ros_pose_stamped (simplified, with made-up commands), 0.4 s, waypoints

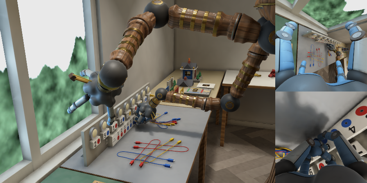R 827 -230 35, 63 0 -78, 78 0 63, 0, tips 0 18 153, 11 -15 170, 0 -24 110, -9 -14 170. L 703 455 439, 61 -61 -51, 56 -13 82, 195, tips 0 110 179, 110 0 179, 0 -110 179, -110 0 179. Base. Camera 186 1275 747, 37 -88 -29, -93 -38 -3
right_pose: {position: {x: 0.8273, y: -0.2298, z: 0.0347}, orientation: {x: 0.667, y: 0.666, z: 0.235, w: 0.238}}
right_gripper: {position: 0.0000}
right_thumb: {thumb_x: 0.0000, thumb_y: 0.0177, thumb_z: 0.1533}
right_index: {index_x: 0.0108, index_y: -0.0145, index_z: 0.1705}
right_middle: {middle_x: 0.0000, middle_y: -0.0235, middle_z: 0.1102}
right_ring: {ring_x: -0.0091, ring_y: -0.0140, ring_z: 0.1702}
left_pose: {position: {x: 0.7030, y: 0.4551, z: 0.4391}, orientation: {x: 0.742, y: 0.452, z: 0.116, w: 0.482}}
left_gripper: {position: 0.1954}
left_thumb: {thumb_x: 0.0000, thumb_y: 0.1097, thumb_z: 0.1788}
left_index: {index_x: 0.1098, index_y: 0.0000, index_z: 0.1788}
left_middle: {middle_x: 0.0000, middle_y: -0.1098, middle_z: 0.1788}
left_ring: {ring_x: -0.1098, ring_y: 0.0000, ring_z: 0.1788}
base: {forward: 0.0000, left: 0.0000, turn_left: 0.000}

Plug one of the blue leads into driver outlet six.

right_pose: {position: {x: 0.8194, y: -0.2296, z: 0.0324}, orientation: {x: 0.663, y: 0.664, z: 0.243, w: 0.244}}
right_thumb: {thumb_x: 0.0000, thumb_y: 0.0222, thumb_z: 0.1484}
right_index: {index_x: -0.0061, index_y: 0.0003, index_z: 0.1614}
right_middle: {middle_x: 0.0000, middle_y: -0.0262, middle_z: 0.1137}
right_ring: {ring_x: 0.0062, ring_y: 0.0000, ring_z: 0.1615}
left_pose: {position: {x: 0.7046, y: 0.4548, z: 0.4383}, orientation: {x: 0.742, y: 0.452, z: 0.116, w: 0.481}}
base: {forward: 0.0009, left: -0.0001, turn_left: 0.001}
